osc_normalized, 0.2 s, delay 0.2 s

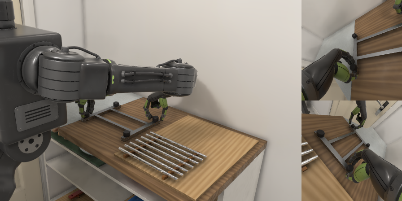R 547 -79 35, 0 0 -100, -35 94 0, 34, tips 15 23 125, 24 71 125, 6 71 125, -10 40 66, -21 39 59. L 371 148 36, 0 0 -100, -91 -42 0, 33, tips 15 -23 124, 24 -71 126, 7 -71 125, -10 -40 66, -21 -39 59. Base. Camera -285 -731 524, 72 59 -37, 65 -76 4

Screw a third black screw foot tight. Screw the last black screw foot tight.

[0.003, 0.006, -0.002, 0.000, 0.000, 0.000, 0.55, 0.000, 0.022, 0.000, 0.000, -0.013, 0.003, 0.000, -0.016, 0.000, 0.000, 0.000, 0.000, 0.000, 0.000, 0.000, 0.001, 0.002, 0.000, 0.000, 0.000, 0.000, 0.51, 0.000, -0.012, 0.000, 0.000, 0.019, 0.000, 0.000, 0.016, 0.000, 0.000, 0.000, 0.000, 0.000, 0.000, 0.000, 0.000, 0.000, 0.000]
